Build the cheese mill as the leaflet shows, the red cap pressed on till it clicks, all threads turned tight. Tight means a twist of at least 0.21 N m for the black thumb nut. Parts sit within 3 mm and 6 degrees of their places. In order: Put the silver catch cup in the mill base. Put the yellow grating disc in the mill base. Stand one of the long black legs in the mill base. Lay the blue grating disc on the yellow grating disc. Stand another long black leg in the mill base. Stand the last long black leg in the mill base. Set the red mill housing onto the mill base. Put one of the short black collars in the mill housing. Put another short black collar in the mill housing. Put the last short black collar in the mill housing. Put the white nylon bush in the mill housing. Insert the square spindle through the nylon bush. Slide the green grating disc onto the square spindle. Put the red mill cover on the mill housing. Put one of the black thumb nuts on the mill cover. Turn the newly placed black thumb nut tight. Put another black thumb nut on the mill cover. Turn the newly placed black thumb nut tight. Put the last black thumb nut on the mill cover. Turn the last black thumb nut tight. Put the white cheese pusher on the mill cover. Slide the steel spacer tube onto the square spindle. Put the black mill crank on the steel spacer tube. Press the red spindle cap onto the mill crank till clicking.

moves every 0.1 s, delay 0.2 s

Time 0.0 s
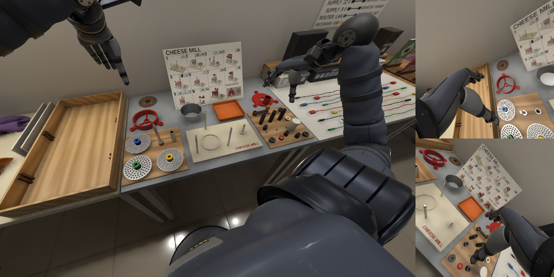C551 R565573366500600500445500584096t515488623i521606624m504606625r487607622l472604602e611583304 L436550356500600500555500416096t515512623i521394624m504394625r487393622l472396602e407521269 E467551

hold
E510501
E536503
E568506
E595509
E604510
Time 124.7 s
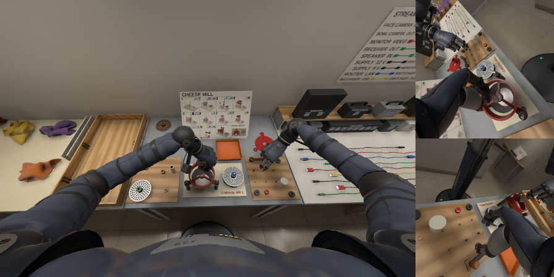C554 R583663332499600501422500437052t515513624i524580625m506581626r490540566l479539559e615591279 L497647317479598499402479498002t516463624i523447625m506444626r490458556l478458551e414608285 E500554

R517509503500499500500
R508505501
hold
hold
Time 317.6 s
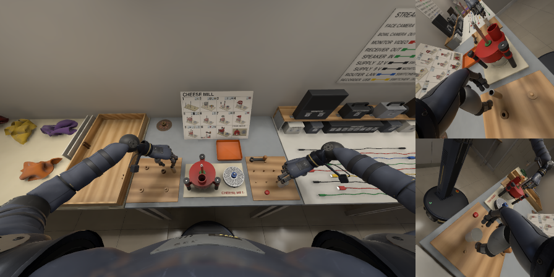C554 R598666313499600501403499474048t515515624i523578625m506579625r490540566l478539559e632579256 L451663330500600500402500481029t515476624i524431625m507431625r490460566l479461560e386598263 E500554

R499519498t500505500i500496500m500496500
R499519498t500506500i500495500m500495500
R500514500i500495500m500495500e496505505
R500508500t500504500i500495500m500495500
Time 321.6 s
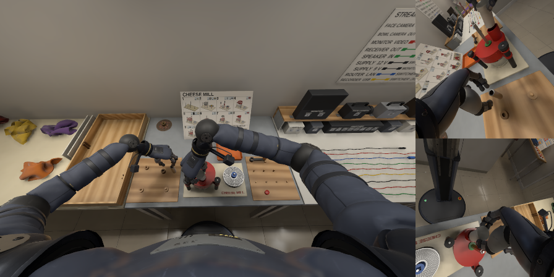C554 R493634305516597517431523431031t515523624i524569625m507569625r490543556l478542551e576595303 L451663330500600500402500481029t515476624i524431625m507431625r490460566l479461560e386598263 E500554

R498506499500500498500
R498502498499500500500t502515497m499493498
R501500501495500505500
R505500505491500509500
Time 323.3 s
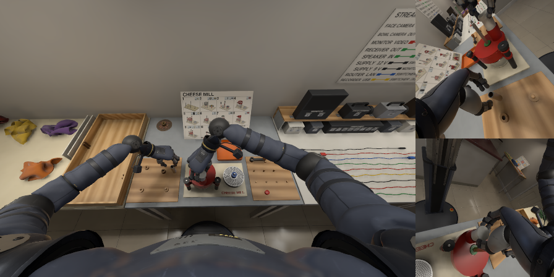C554 R495642308499600500430500429030t516523624i523569626m506569625r490543556l478542551e581601297 L454666330500600500402500481029t515476624i524431625m507431625r490460566l479461560e389601265 E500554

R500511499t500499500i500501500m500501500 L500514499i500505500m500504500
R500505499t500498500i500502500m500502500 L500507499t500496500i500505500m500504500
Rt500497500i500503500m500503500 L500502500t500496500m500504500
Rt500496500i500504500m500504500 Li500505500m500504500
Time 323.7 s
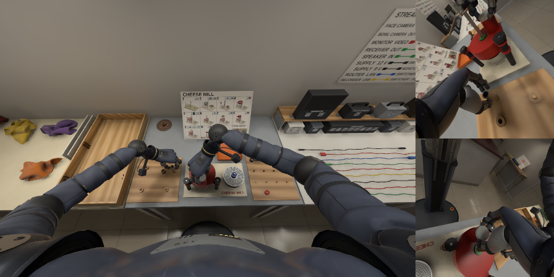C554 R495648308499600500430499429033t516522624i524570626m506569625r490543556l478542551e581603295 L454674330500600500402500481020t515471624i524436625m507435625r490460566l479461560e391603264 E500554

Rt500495500i500505500m500506500r500498504l501498502 Lt500501500i500505500m500504500
Rt500497500r500499503l500499503 Lt500499500i500501500m499500500
Rr500498507l501498506 Lt501491498i499502499m499502499r500500499l500500499
Rr500499504 Lt502482495i499504498m500505498r500500497l500500497
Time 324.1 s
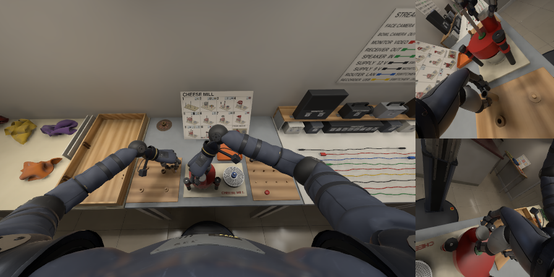C554 R495649308499600500430500429043t516517624i524575626m506575626r490542557l478541552e581603295 L454674330500600500402500481016t515471625i524441626m507439625r490460566l479461560e391603264 E500554

Rl500499502 Lt501485496i499506498
R500500500t499501500r500500502l500500502 Li499508497m500507497r500500497
Lm499508497r500500497l501499498
Rr500500502 Lt501487496l501499498
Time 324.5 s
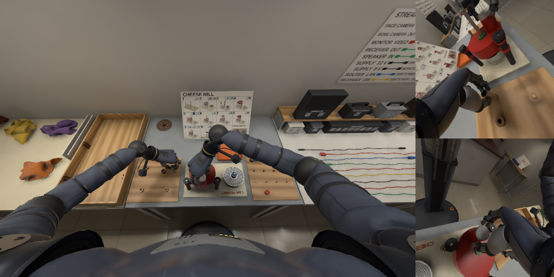C554 R495649308499600500430500429045t516517624i524576626m506577626r490540562l478539557e581603295 L454674330500600500402500481013t515467624i524439625m507438625r490460563l479461557e391603264 E500554

Rr500500502l500500502 Lr500500497l501499498
Rr500500502 Lt501486495i498507498r500500497l500500498
Lt501485495l500500498
Lm500508497r500499497l500500498
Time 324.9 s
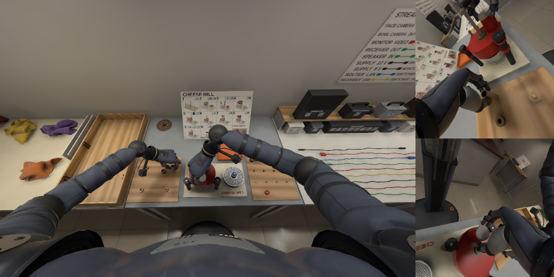C554 R495649308499600500430500429044t515517624i524576626m506577626r490540565l478539559e581603295 L454674330500600500402500481012t515467624i524441625m506439625r490460560l479460555e391603264 E500554

R500498500t500504500i500496500m500496500l501500500 L500498500l500499498
R500489500t501505499i500497499m500497499 L500490500
R501479500t500503500i500497500m500497500 L500480500
R507473503500504500500t500505499i500497499m500497499 L500472500i498508497r499499499l500499499
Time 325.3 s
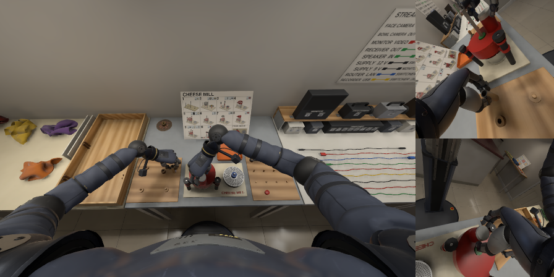C554 R495648308499600500430499429040t515519624i524574626m506575626r490540566l479539560e581602296 L454673330500600500402500481012t515467624i524440625m505439625r490459557l479459552e390603264 E500554

R513473507500509500500t501511498i499494499m500494498r500500497l500500497 L503465499t501485495m500509496
R520483511500514500500t500502500i500499500m500499500r499500500l500499500e525491496 L507457497t501483494i498509497r500499499
R525495514500517500500t500496501i500502501r500500501 L512452496t501482494i498510497m500510496r500498499
R527501515500518500500r500500502 L517452495500499500500
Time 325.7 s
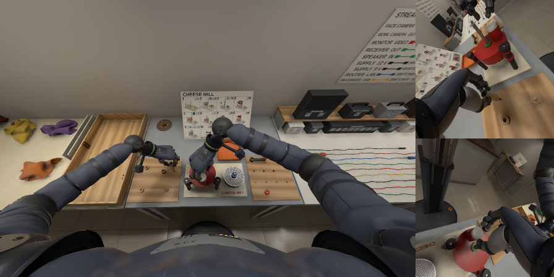C554 R499637310499600500424500435027t516528623i523569624m506570624r490540564l479539558e588598296 L455660330500600500402500481012t515467624i524440625m505439625r490458556l478458551e386598265 E500554

R527504515500519500500 L521454494
R526505515500519500500l500501500 L525457491499498500500
R526506515500518500500 L530459490
R526506515500518500500 L534462489500498500500
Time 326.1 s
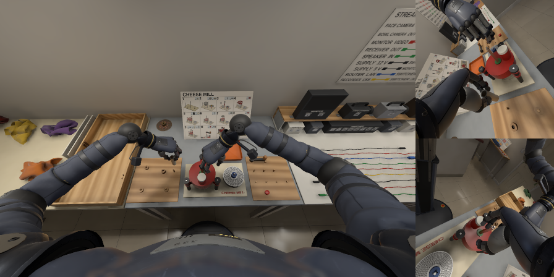C554 R510638317499600500409500459035t515522624i523572626m506572625r490540566l479538560e600597289 L463640328500600501402500480012t515467624i524441625m505439625r490457556l478458551e385594269 E500554

R526507515500518500500 L537466488500498500500
R527508515500518500500 L540470487500498499500
R527508515500518500500 L541475487500498499500
R526509514500518500500 L539485488500498500500
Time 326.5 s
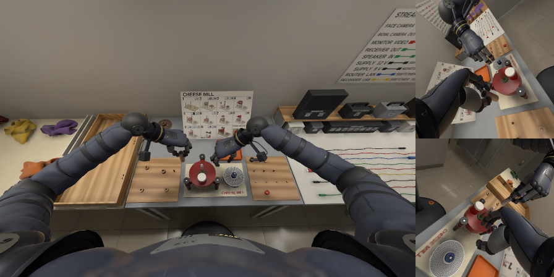C554 R521640323499600500401499485036t515521624i523572626m506572625r490540566l479539560e609596282 L478624323500600501403500477012t515467624i524441625m505439625r490457556l478458551e392595278 E500554

R526510515500518500500 L534494489
R526511515500518500500 L521503493499499500500
R525511515500518500500 L509509497
R525512515500519500500 L502508498500500499500
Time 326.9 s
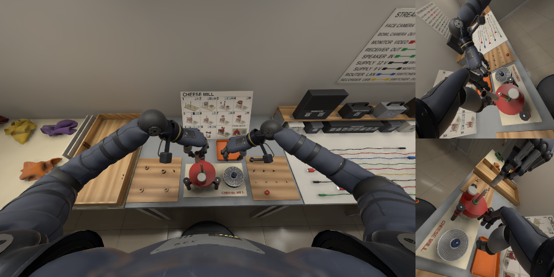C554 R533645330499600500401499513036t515521624i523572626m506572625r490540566l479539560e615595275 L493618318500600500403500475012t515467624i524441625m505439625r490457556l478458551e402599285 E500554

R525512515500519500500
R525513514500518500500 L499500500
R526515515501518499500
R526517515501518499500
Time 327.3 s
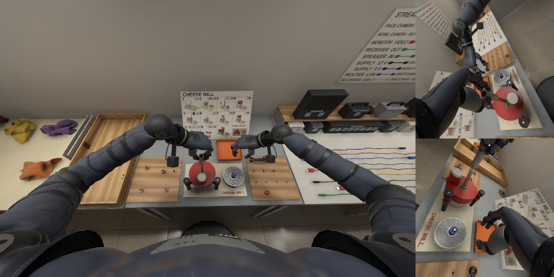C554 R544650337499600500408499540036t515521624i523572626m506572625r490540566l479539560e619594269 L495621317500600500403500474012t515467624i524441625m505439625r490457556l478458551e402600284 E500554

R526518515500518500500
R526521515500518500500
R525524514500518500500
R522527513500516500500
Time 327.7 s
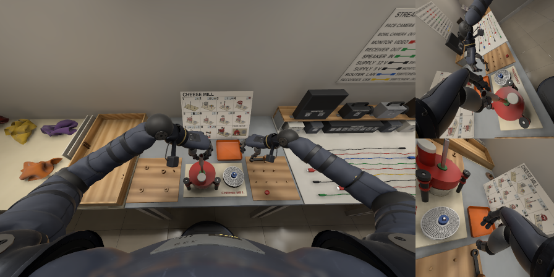C554 R555658343499600500423499564036t515521624i523572626m506572625r490540566l479539560e620595265 L495621317500600500403500474012t515467624i524441625m505439625r490457556l478458551e402600284 E500554

R518530511500513500500
R511526507501509499500
R505519503501504499500
R501509501
